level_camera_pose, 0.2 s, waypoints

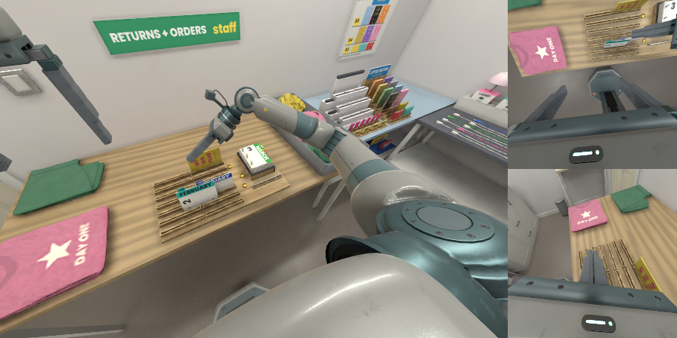R -208 399 404, -72 61 -33, -17 31 94, 0. L -325 184 209, 0 100 0, 89 0 46, 128. Base. Camera 1463, 0 75 66, 100 0 0
R448600351428561467483531594000 L419546302500600500589500546128 B500500500

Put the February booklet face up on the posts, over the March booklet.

R444606350433565464477528593015
